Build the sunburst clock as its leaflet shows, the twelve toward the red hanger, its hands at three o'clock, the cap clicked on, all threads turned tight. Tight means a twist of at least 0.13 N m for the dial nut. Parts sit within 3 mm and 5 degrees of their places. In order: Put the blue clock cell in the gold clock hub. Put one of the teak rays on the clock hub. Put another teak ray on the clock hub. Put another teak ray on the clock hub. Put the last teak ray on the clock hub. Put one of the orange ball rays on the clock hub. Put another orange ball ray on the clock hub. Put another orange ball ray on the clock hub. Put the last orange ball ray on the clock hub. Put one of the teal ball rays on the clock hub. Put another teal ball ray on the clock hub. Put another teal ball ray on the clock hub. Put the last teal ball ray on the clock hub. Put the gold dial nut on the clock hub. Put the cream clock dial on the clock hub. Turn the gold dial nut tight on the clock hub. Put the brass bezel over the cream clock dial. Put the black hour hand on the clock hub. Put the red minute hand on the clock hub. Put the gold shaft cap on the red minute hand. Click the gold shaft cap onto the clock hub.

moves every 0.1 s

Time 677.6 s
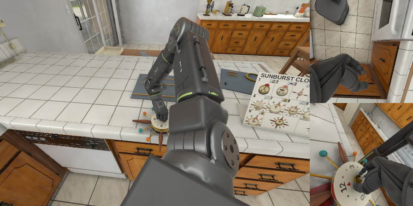C543 R507635366500600500550500413013t513521604i513557606m506536562r491534555l482533550e521531354 L343609111436544437467410471021t510482604i517453605m500444607r492466551l482469546e431547121 E438543

R502500501500513500500i500495500
R501500500500534500500t500504500i500499500
R501500500500552500500t500503499i500496499
R501501500499563500500t501507498i501491497m500500498r500500498l501500498
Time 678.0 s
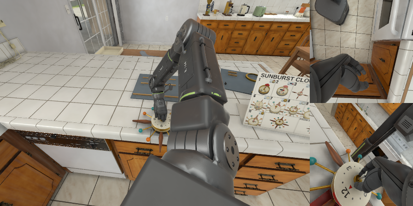C543 R507635366500600501514501401010t512524604i513556606m505536562r491534555l482533550e526532353 L343609111436544437467410471021t510482604i517453605m500444607r492466551l482469546e431547121 E438543

R501500500499566501500t502511497i502487496m500500497e533499494
R501500500499567501500r500500497
R501500501500555500500m500500497l501500498
R501500501500535500500m500500497r500500498
